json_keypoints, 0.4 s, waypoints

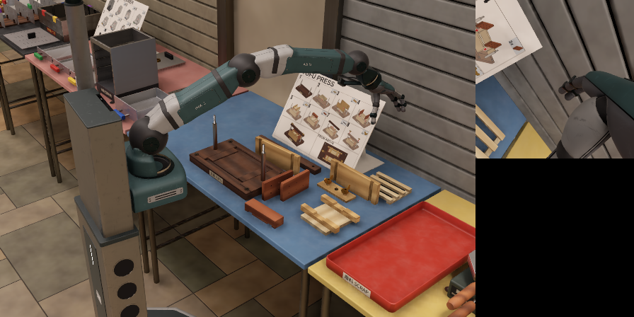R 817 -187 1096, 8 -33 -94, 98 18 2, 96, tips 15 -22 117, 21 116 118, 4 116 119. Base. Camera -455 -1475 1965, 42 75 -51, 87 -49 -1
{"arm": {"points": [807.5, -147.6, 1208.6, 759.5, -197.6, 1094.8, 873.6, -177.1, 1096.7], "thumb": [15.5, -21.7, 117.2], "index": [21.2, 115.8, 118.1], "middle": [4.0, 115.9, 119.3]}, "base": [0.0, 0.0, 0.000]}

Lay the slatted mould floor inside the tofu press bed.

{"arm": {"points": [806.8, -175.7, 1117.8, 758.0, -226.9, 1004.8, 872.6, -208.7, 1006.6], "thumb": [15.5, -22.0, 117.1], "index": [21.1, 115.3, 118.0], "middle": [4.5, 116.1, 119.3]}, "base": [0.1, 0.0, 0.000]}
